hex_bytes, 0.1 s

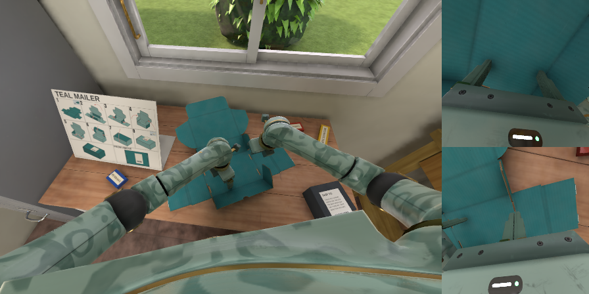R 148 585 373, -10 95 30, 95 0 30, 0. L 9 655 289, 7 100 4, 52 -1 -85, 96. Base. Head -10 56. Camera 671, 0 83 55, 100 0 0

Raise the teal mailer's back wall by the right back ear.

800800800800800800DD180080080080080080020F800800800800800
